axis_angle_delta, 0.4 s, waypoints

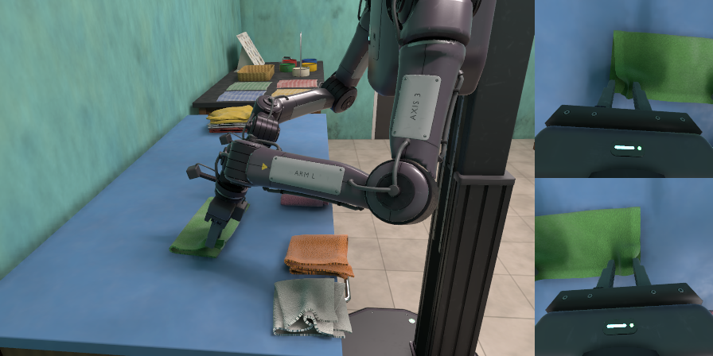R 462 -42 799, 37 -4 -93, -10 -100 0, 32. L 484 152 797, 37 -4 -93, -11 -99 0, 32. Base. Camera 250 903 1285, 13 -90 -41, -99 -12 -4

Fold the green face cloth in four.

right position: 0.0 -4.3 5.8; rotation: -0.05 0.09 -0.99 0.5
left position: 0.1 -0.1 2.4; rotation: 0.38 -0.87 -0.32 0.1
base: 0.0 0.0 0.0
